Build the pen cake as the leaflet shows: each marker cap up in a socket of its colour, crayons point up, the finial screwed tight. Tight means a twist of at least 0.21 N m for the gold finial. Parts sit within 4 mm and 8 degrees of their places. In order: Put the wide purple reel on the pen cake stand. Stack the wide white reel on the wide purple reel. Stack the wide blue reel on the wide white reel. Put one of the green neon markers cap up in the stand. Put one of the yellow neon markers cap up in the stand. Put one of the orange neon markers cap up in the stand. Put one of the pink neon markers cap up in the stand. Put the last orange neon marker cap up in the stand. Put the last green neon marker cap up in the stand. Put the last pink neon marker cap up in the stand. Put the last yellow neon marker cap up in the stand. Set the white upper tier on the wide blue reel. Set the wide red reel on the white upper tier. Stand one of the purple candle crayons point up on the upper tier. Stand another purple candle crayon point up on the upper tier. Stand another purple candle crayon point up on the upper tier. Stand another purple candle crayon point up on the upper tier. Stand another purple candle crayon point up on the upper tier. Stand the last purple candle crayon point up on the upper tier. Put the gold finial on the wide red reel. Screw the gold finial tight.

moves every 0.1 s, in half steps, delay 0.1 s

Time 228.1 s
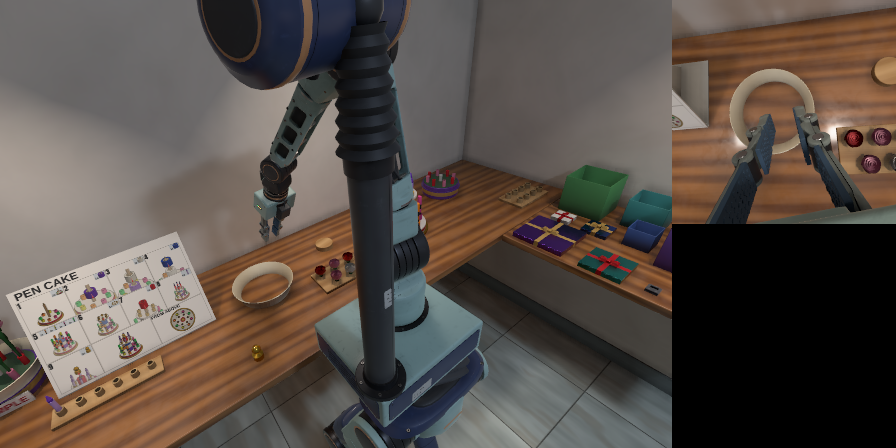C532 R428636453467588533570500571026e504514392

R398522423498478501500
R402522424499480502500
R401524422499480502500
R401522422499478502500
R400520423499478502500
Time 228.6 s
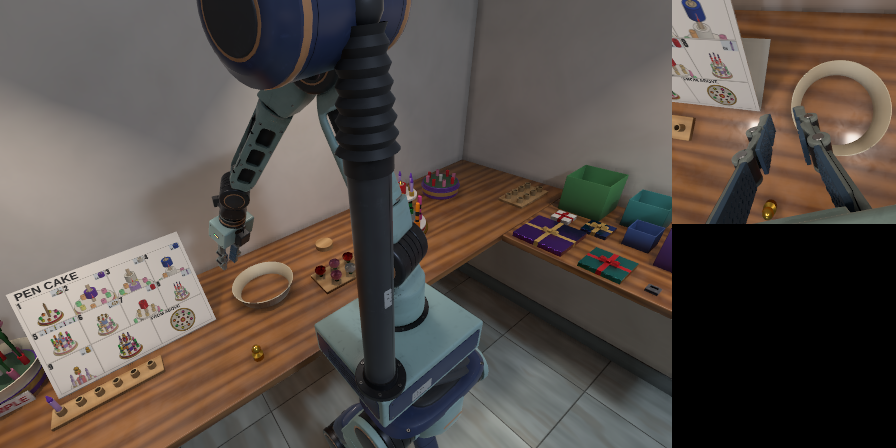C532 R401642431461588525555500584026e488518396

R400520423499478502500
R402520424499478502500
R398520423501478502500e432534502
R401520426501480502500
R400520423499480504500
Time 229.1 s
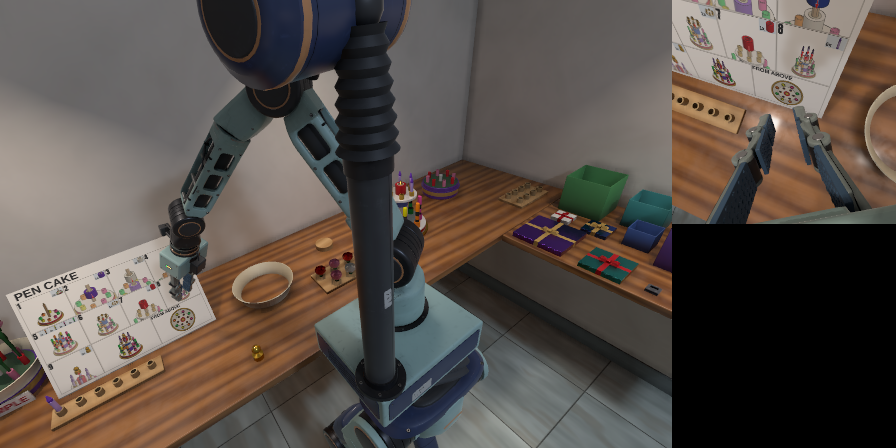C532 R373648410456588517537500593026e469527396

R400520423499478502500
R402520424501478502500
R401520426501480502500
R402520424499480502500
R399520425499478502500
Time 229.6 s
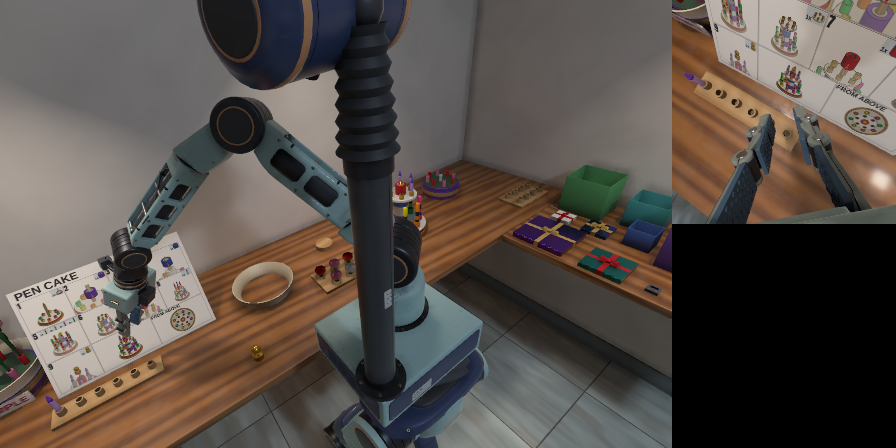C532 R346654388454588508518500598026e450542395

R399520425501478504500
R398520423501480504500
R402520424501480502500e439598481
R403518427501480502500
R407520434499482504500
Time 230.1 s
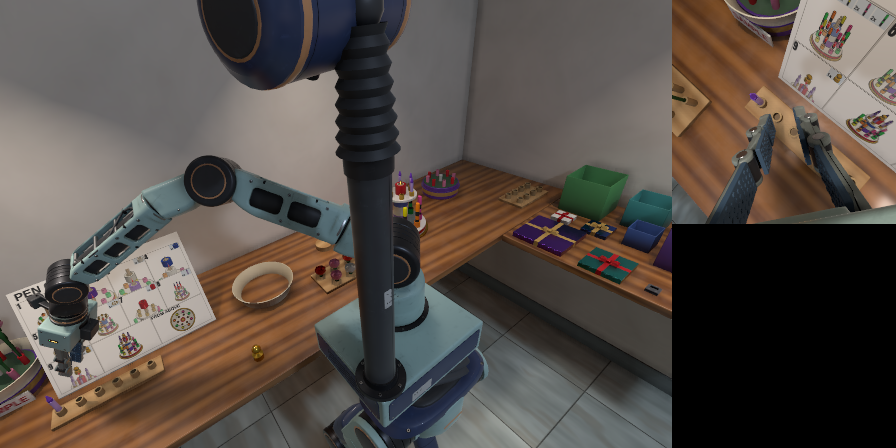C532 R319660367453588500499499600026e432568390

R434528450499486504500
R462534474501492502500
R480520490501496504500
hold
hold
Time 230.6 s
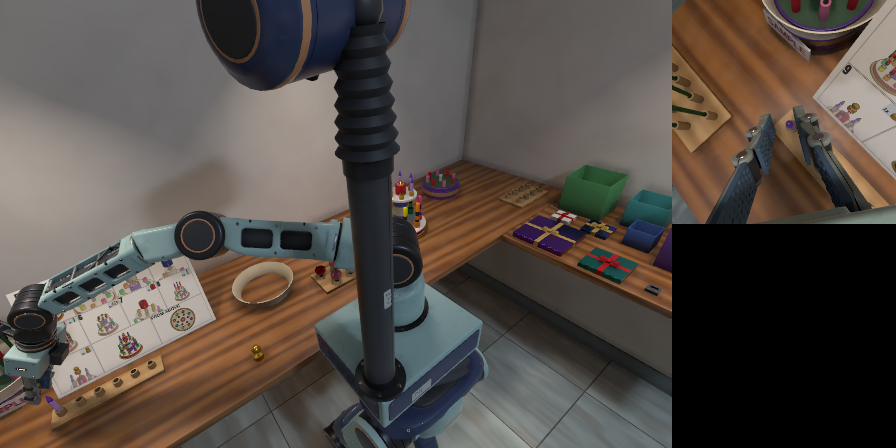C532 R310666359452587496491500600026e427585383

hold
R497514503
R494530505
R497542503498498499500
R500542500
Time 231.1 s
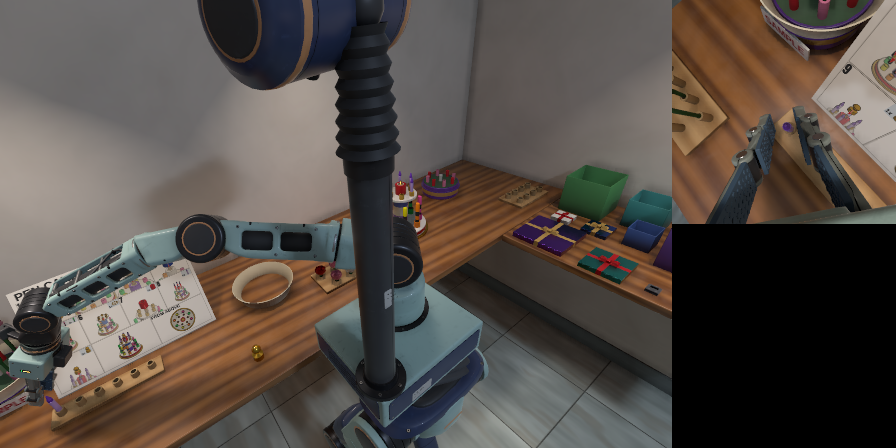C532 R309671360452587495491500600026e426589383

R500532500500500500500
R500526500
R500514500
R500504500
hold
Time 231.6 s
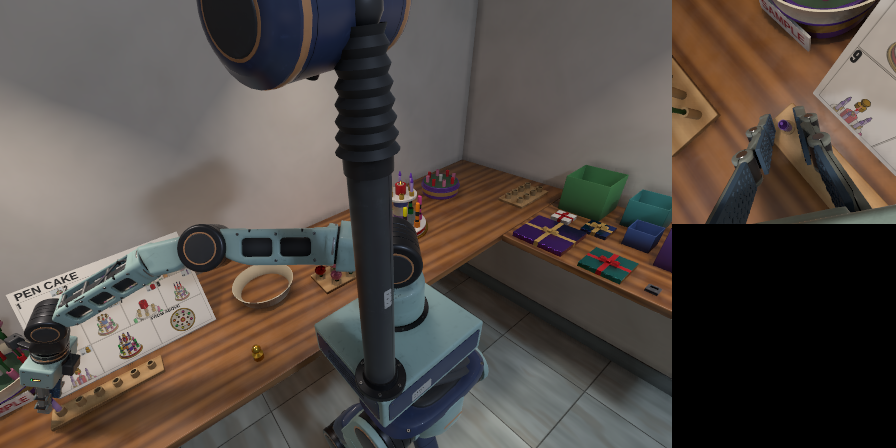C532 R309677360451587495491500600026e426592382

R501500498500500500474
hold
hold
hold
hold
hold
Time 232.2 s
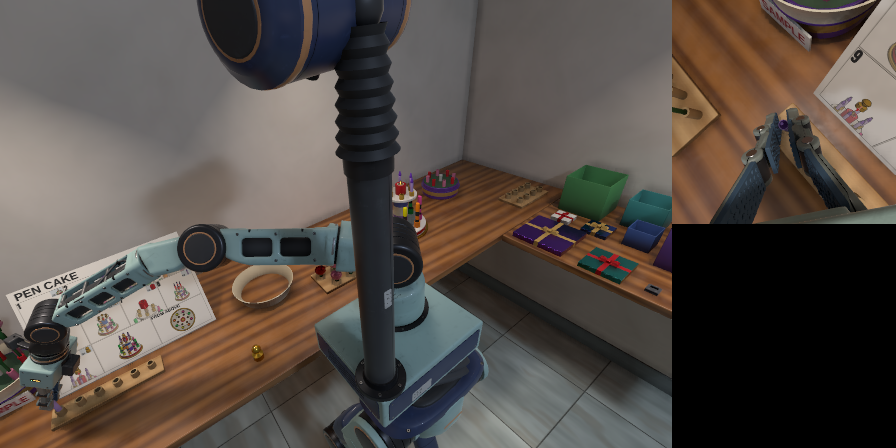C532 R309677360451587495491500600010e426592382

hold
hold
R500476500
R503452503500502500500
R528444523500506500500
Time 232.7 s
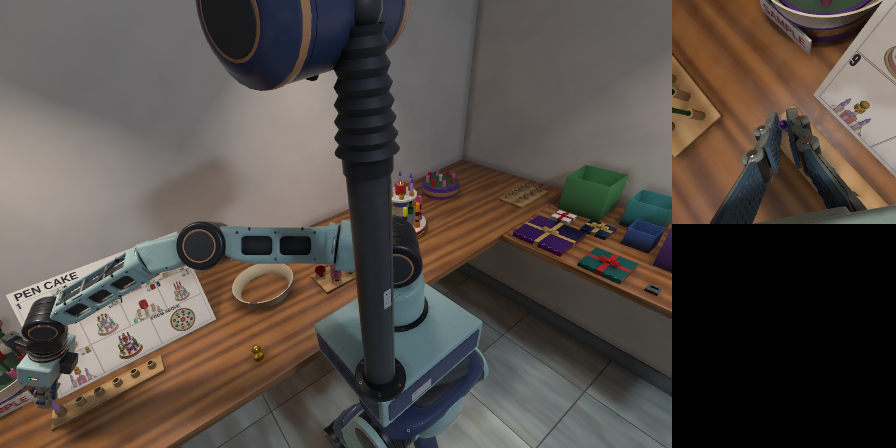C532 R309672360451587496491500600010e426588383

R554452544500510500500
R577464563498514499500
R595476573499518498500e551388545
R600484577499520496500e555400531
R599484578501522496500e557412518
